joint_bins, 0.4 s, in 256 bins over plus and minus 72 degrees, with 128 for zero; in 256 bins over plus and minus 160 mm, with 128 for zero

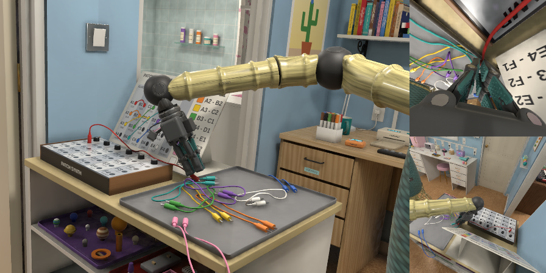R joints 100 21 71 76 114 105 -158, 781 -81 869, -42 -25 -87, 52 -86 0, 5. Torso joints 542. Base. Camera -20 678 1217, 69 -68 -23, -69 -72 8

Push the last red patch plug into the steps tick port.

130 129 129 129 129 129 128 0 128 128 128 128
